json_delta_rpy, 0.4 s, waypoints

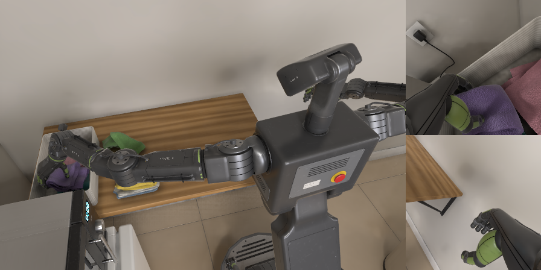R 418 -313 1000, 24 9 -97, 90 36 26, 53, tips 15 13 125, 21 80 125, 4 80 125, -12 81 121, -27 83 110. L 390 803 961, 3 -7 -100, -5 -100 7, 48, tips 15 -15 124, 21 -76 126, 4 -80 126, -13 -79 123, -28 -80 110. Base. Camera -444 442 1863, 68 -19 -71, -29 -95 -3

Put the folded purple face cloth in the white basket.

{"right": {"position": {"x": -0.1, "y": 0.0, "z": 0.0}, "rotation": {"roll": 0.1, "pitch": 0.0, "yaw": 0.0}, "grip": 0.54, "thumb": {"thumb_x": 0.2, "thumb_y": -0.2, "thumb_z": -0.2}, "index": {"index_x": 0.0, "index_y": 0.2, "index_z": 0.1}, "middle": {"middle_x": 0.0, "middle_y": 0.0, "middle_z": 0.1}, "little": {"little_x": -0.3, "little_y": -0.3, "little_z": -0.1}}, "left": {"position": {"x": 1.0, "y": 12.0, "z": 5.7}, "rotation": {"roll": 8.8, "pitch": -0.3, "yaw": 0.0}, "grip": 0.57, "thumb": {"thumb_x": 0.0, "thumb_y": 3.0, "thumb_z": 0.0}, "index": {"index_x": 0.1, "index_y": -4.8, "index_z": -1.0}, "middle": {"middle_x": -0.1, "middle_y": -1.3, "middle_z": -0.7}, "ring": {"ring_x": 1.4, "ring_y": -3.4, "ring_z": -1.1}, "little": {"little_x": 1.0, "little_y": -4.0, "little_z": -1.0}}, "base": {"forward": -0.1, "left": 0.0, "turn_left": 0.0}}
